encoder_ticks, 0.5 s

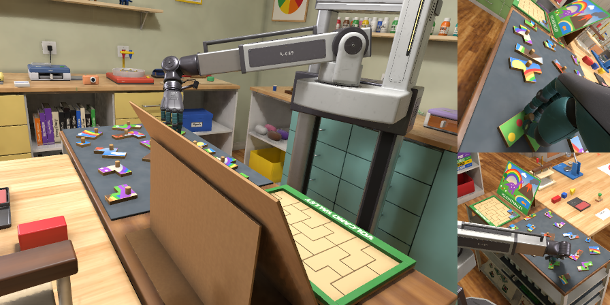R joints 56 77 128 35 -89 -110, 438 -400 31, 0 0 -100, 65 76 0, 6, tips 15 37 122, 24 59 122, 6 57 123, -9 31 78, -18 32 70. Torso joints 645. Base. Camera 1194 398 360, -76 -56 -34, -62 78 9
2690,2926,128,2452,1034,794,6,15,37,122,24,59,122,6,57,123,-9,31,78,-18,32,70,645,0,0,2048

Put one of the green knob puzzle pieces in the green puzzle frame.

2687,2945,123,2452,1019,805,0,15,43,121,23,60,122,6,52,122,-9,30,73,-17,31,66,645,0,0,2048
